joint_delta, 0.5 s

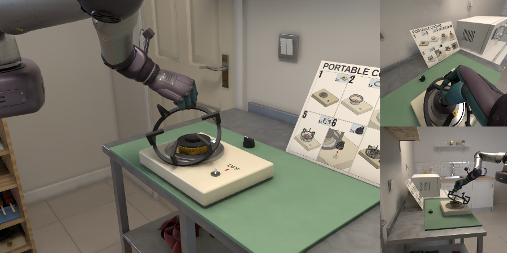R joints 59 84 64 131 22 -73 -21, 513 6 1062, 49 38 -79, 61 -79 0, 0, tips 15 38 123, 17 55 125, 6 45 63, -10 43 56, -22 42 51. Torso joints 903. Base. Camera 81 -839 1337, 43 84 -34, 88 -47 -5

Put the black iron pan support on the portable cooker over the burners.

R380548476379537486479500t507525488i505473486m500500500r500500500l500500500 B500500500
